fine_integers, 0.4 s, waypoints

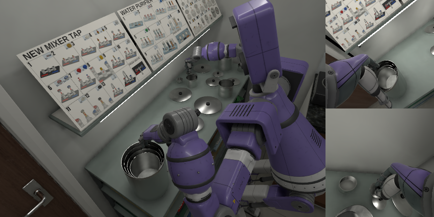R 697 -408 68, 5 -4 -100, 83 -55 7, 6, tips 16 36 124, 24 57 126, 6 57 125, -10 43 56. L 304 408 301, 0 0 -100, -100 0 0, 96, tips 15 12 123, 21 -106 124, 4 -106 125, -13 -107 122. Base. Camera -6 701 847, 52 -55 -65, -79 -60 -11
69672,-40811,6754,27121,14617,451,639,1558,3564,12415,2381,5724,12554,611,5683,12545,-1000,4293,5589,30431,40814,30128,-22209,22218,-4,9600,1501,1201,12307,2111,-10568,12423,395,-10621,12530,-1256,-10690,12154,0,0,0

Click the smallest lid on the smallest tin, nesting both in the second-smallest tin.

72935,-34649,8202,25974,16382,618,0,1558,4706,12029,2259,5231,12402,585,5069,12252,-996,4229,5634,30412,40840,30136,-22213,22222,-14,9600,1501,1201,12307,2111,-10568,12423,395,-10622,12529,-1256,-10690,12154,-3,14,0
